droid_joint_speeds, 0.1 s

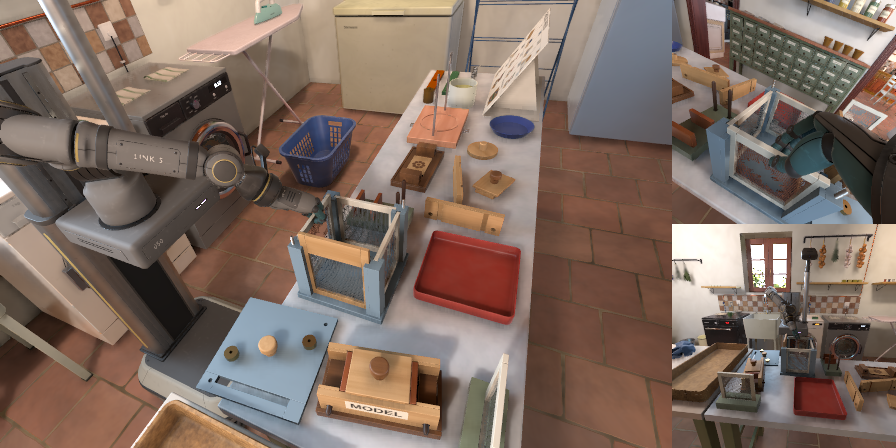R joints 59 51 75 111 -71 23 59, 544 89 173, 0 42 -91, 100 0 0, 3, tips 13 30 104, 21 46 106, 5 46 105. Torso joints 571. Base. Camera 863 -385 659, -37 64 -67, 91 41 -10

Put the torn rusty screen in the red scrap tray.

[0.20, -0.02, 0.52, -0.18, 0.40, 0.48, -0.32, 1.00, 0.000, 0.000, 0.000, 0.000, 0.000, 0.000, 0.000, 0.000, 0.000, -0.001, 0.000, 0.000, 0.00]
